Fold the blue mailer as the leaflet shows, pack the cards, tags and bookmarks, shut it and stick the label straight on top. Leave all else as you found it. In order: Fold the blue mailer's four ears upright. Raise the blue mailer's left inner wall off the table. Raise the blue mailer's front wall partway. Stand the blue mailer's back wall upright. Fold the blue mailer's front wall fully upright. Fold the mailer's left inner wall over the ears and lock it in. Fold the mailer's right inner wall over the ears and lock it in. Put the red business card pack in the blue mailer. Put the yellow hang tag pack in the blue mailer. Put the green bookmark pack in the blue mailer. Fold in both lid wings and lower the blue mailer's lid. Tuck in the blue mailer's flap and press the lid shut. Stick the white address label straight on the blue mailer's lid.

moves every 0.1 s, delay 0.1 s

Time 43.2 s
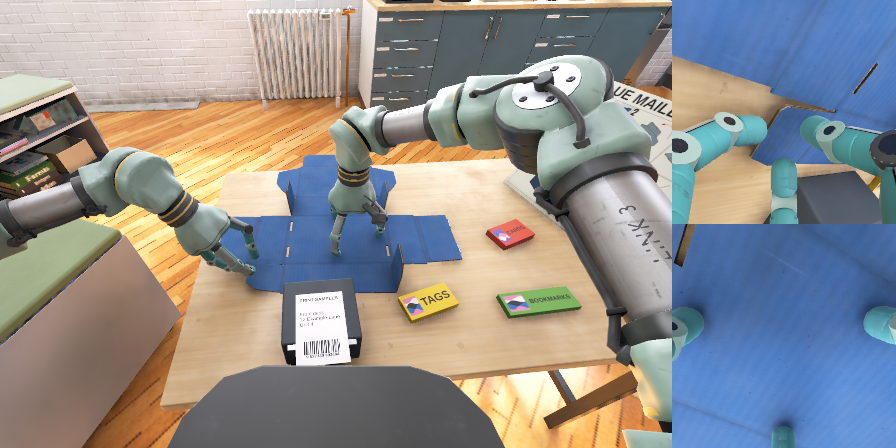C544 R509623368500600500400500499111t500437647i555531646m444532646e557535324 L457619343550587501542475587026t500521647i518489646m482490647e378566293 E500544

L509505500
L507499500
L505496500
L504490500
L505485500
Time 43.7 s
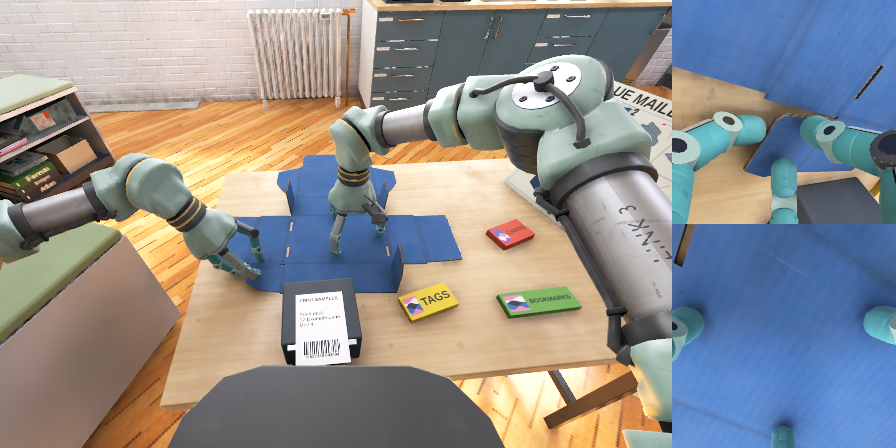C544 R509623368500600500400500499111t500437647i555531646m444532646e557535324 L459620343550587501542475587026t500521647i519489647m482490647e379568294 E500544

L508480500i499501500
L511478500
L516478500i498501500
L520479500e511489513
L527483500i497502500e516491517
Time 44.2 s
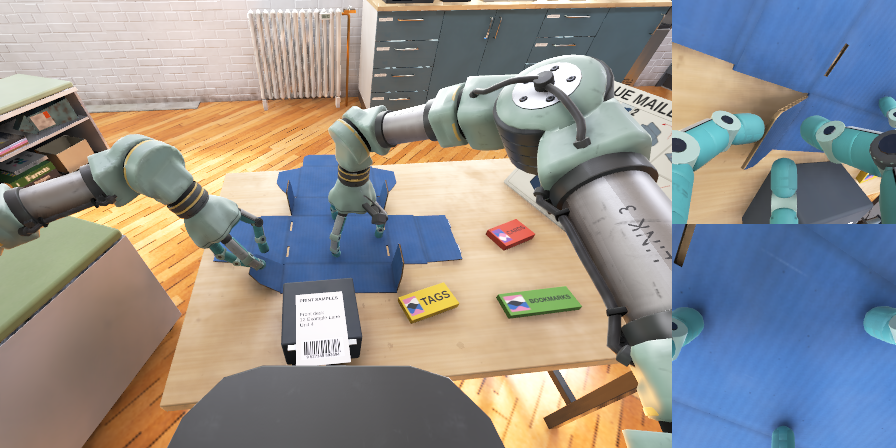C544 R509623368499600500400499499111t500437647i555531646m444532646e557535324 L464611343550587501543475587027t500521647i520489647m482490647e382564297 E500544

L535487500i497502499
L540492500
L543497500
L543504500i498501499
L541512500
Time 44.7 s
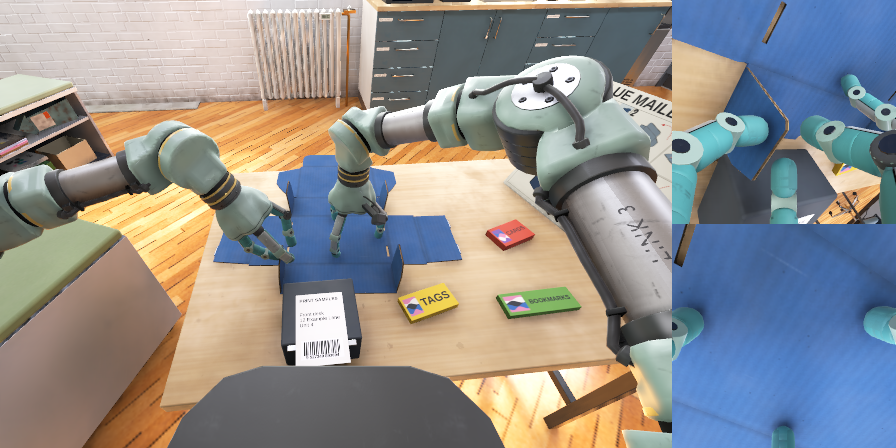C544 R509623368500600500400500499111t500437647i555531646m444532646e557535324 L478609343550587501543475587025t500521647i518490647m482490647e389563304 E500544

L535519500
L528524500
L518524500
L511522500i500500501
L505515499
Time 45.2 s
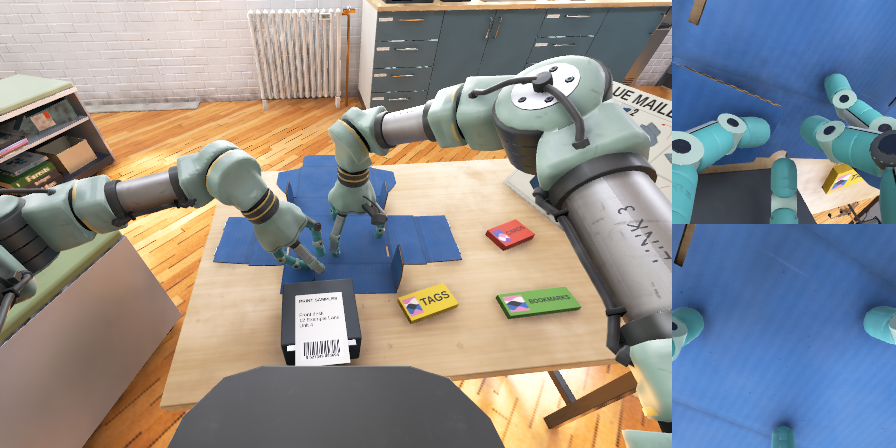C544 R509623368500600500400500499111t500437647i555531646m444532646e556535324 L491618343550587501543475587024t500521647i516491646m482490647e399569311 E500544

Li501499501
Li504498501
hold
Li506496503
Li507496503
Li508495504
Li509495504
L498494500i510494505
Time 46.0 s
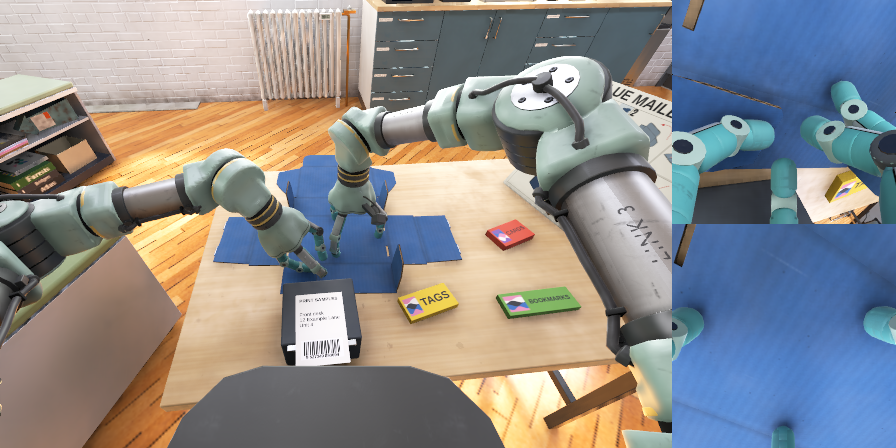C544 R509623368499600499400499499111t500437647i555531646m444532646e556535324 L491620343550587501542475587022t500521647i514492644m482490647e400570311 E500544

L491478500
L478466500i510493504
L463462499i506496502
L450468501t500507500i507496499m494496500
L441476506499500499500t500516500i509495498m486492500
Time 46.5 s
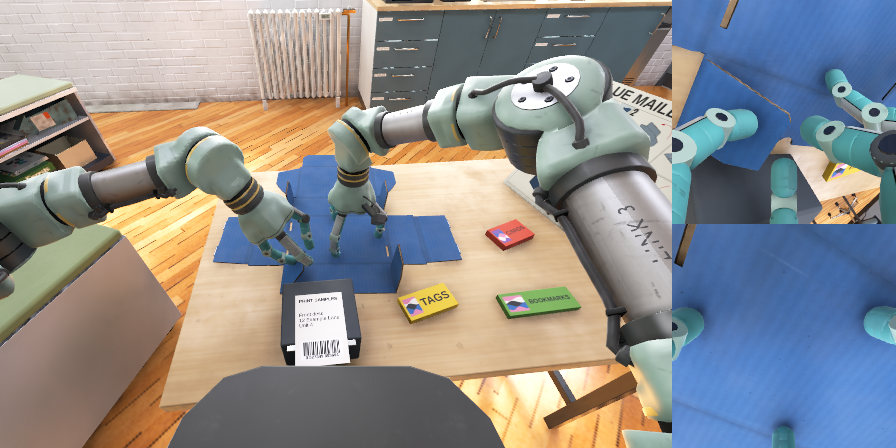C544 R509623367500600499400500499111t500437647i555531646m444532646e556535324 L483609343550587501542475587031t500521647i525485649m482489647e395565308 E500544

L438483514t500522500i514492498m480489500
L437490523500500498500t500517500i511494499
L439497529
L441503534500500498500
L448509537
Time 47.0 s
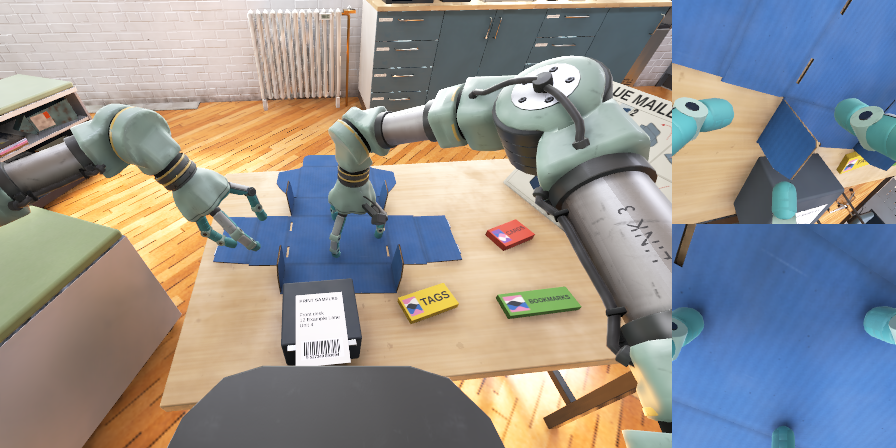C544 R509623368500600499400499499111t500437647i555531646m444532646e557535324 L456604351552586501542474587072t500545647i538478647m462478647e382560298 E500544

L459515540500500499500
L473521534
L487527521
L497528509
L503524502
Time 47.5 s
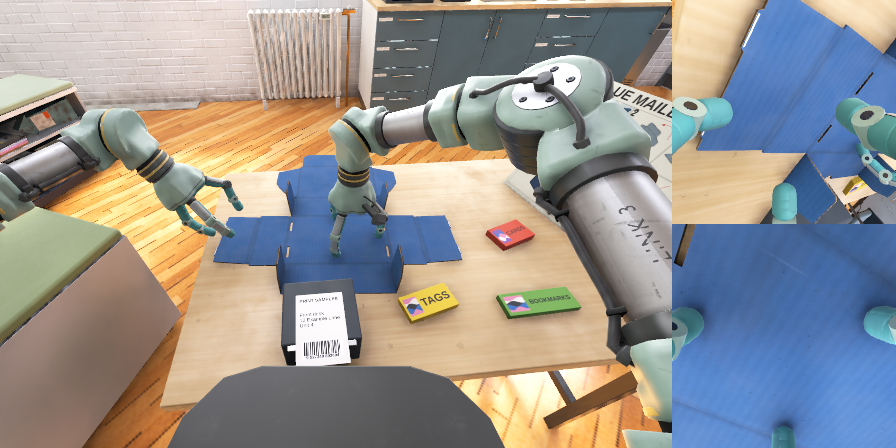C544 R509623367499600499400499499111t500437647i555531646m444532646e557535324 L442614365553585500542474587074t500545647i539478647m461478647e384563299 E500544

L506515500
L508507500
L509501500
L507498500
L506495499
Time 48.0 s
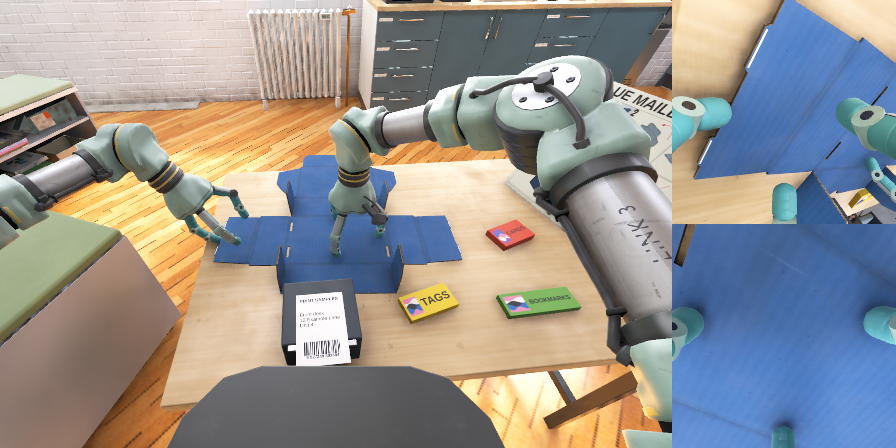C544 R509623368499600499400499499111t500437647i555531646m444532646e557535324 L444618365552585501542474587075t500545647i540476647m461478647e385565300 E500544

L506490499i498501500
L507484499i497502500
L510479500i495503500
L516476500500500498500
L523474500500500495500i493504499
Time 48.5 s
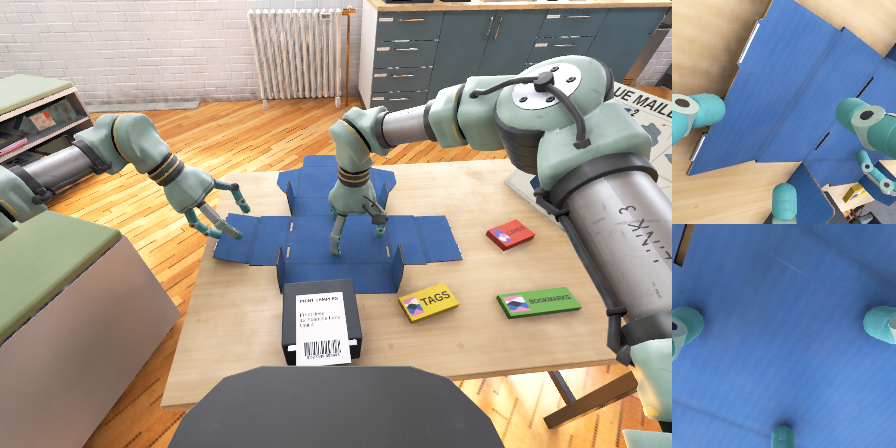C544 R509623368499600499400499499111t500437647i555531646m444532646e557535324 L446613365552585501541474587077t500545647i543475647m461478647e385563301 E500544

L531470499500500492500i491505499
L536464499500501489500i488508499
L542461499500501487500i485510500
L545462499499501486500i485509500
L545465500500500487500i490506500
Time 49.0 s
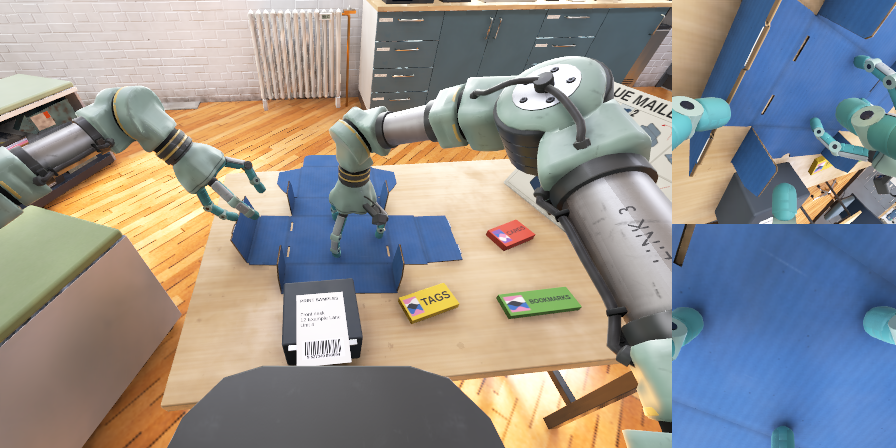C544 R509623368499600499400499499111t500437647i555531646m444532646e557535324 L458598365561579501538469587073t500545647i537478646m461478647e388560303 E500544

L544470500500500490500i494504500
L542477499500500493500i497502500
L538485500i500501500
Li505497501
L500499500500500501500i507496501
